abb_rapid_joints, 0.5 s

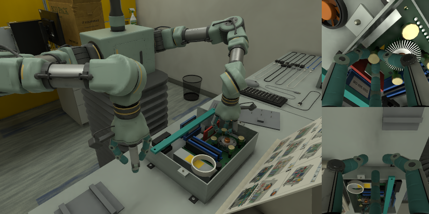R joints 115 51 -109 101 -109 106 42, 491 -304 187, 0 0 -100, -87 49 0, 32, tips 0 -24 147, 21 12 147, -21 12 147. L joints 105 19 -122 90 -100 87 23, 514 132 63, -8 14 -99, 97 -23 -11, 18, tips 0 14 145, 16 -11 147, -15 -8 146. Torso joints 314. Base. Camera 833 -525 587, -62 59 -51, 70 72 -2
T_ROB_R: MoveAbsJ [114.8,51.3,-109.3,100.7,-108.8,105.8,42.3], vmax, fine, tool0;
T_ROB_R: g_MoveTo 32.4;
T_ROB_R: Set_thumb [0.0,-24.2,146.8];
T_ROB_R: Set_index [20.9,11.9,146.9];
T_ROB_R: Set_middle [-20.9,12.4,146.9];
T_ROB_L: MoveAbsJ [105.3,19.3,-121.7,89.9,-99.5,87.4,23.4], vmax, fine, tool0;
T_ROB_L: g_MoveTo 17.6;
T_ROB_L: Set_thumb [0.0,14.0,145.5];
T_ROB_L: Set_index [15.7,-10.9,146.9];
T_ROB_L: Set_middle [-15.4,-7.9,146.2];
Set_torso [314.2];
Set_base [0.0,0.0,0.0];

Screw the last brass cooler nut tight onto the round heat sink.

T_ROB_R: MoveAbsJ [114.7,51.1,-109.3,100.7,-108.8,105.8,42.4], vmax, fine, tool0;
T_ROB_R: g_MoveTo 32.1;
T_ROB_R: Set_thumb [0.0,-24.4,147.2];
T_ROB_R: Set_index [20.9,11.8,146.9];
T_ROB_R: Set_middle [-20.5,12.3,146.8];
T_ROB_L: MoveAbsJ [106.4,18.8,-123.9,89.9,-97.2,85.6,-38.6], vmax, fine, tool0;
T_ROB_L: g_MoveTo 2.7;
T_ROB_L: Set_thumb [0.0,0.3,138.7];
T_ROB_L: Set_index [-3.9,5.1,133.1];
T_ROB_L: Set_middle [6.5,0.1,133.2];
Set_base [0.0,-0.1,0.0];
